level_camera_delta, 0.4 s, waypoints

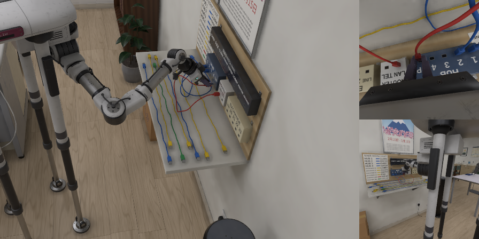R 216 1068 1380, 69 70 16, -22 0 97, 14. Base. Camera 1988, 6 69 72, 100 -8 0

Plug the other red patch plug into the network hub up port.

R509499502501499500486 B500500500
